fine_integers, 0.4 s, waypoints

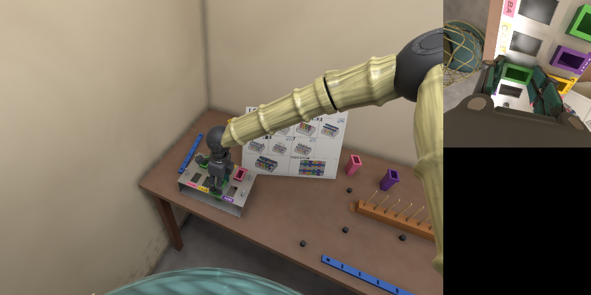R 571 214 105, 0 1 -100, 100 -5 0, 54. Base. Camera 126 29 779, 66 26 -71, 37 -93 0
57095,21412,10457,-22724,-21598,-55,5445,0,0,0

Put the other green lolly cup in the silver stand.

57108,21403,10242,-22716,-21589,-85,6940,-1,2,0
